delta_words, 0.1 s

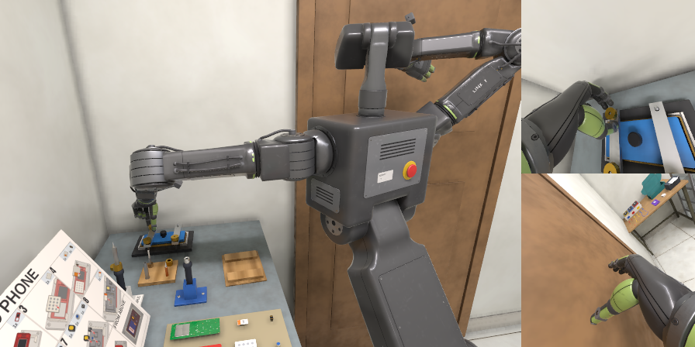R 515 -8 1128, 9 14 99, 97 20 -12, 96, tips 15 -12 123, 21 106 124, 4 106 125, -13 107 122, -28 104 102. L -404 517 996, -1 100 -1, 50 0 -86, 32, tips 15 -23 124, 24 -71 125, 7 -70 125, -10 -40 62, -22 -40 55. Base. Camera 578, -1 32 95, 100 2 0

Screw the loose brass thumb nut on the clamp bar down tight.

R right 0 tipaway 0 L up 1 ccw 13 open 1t500500500i499500500m500499500r500499502l500500501 B500500500
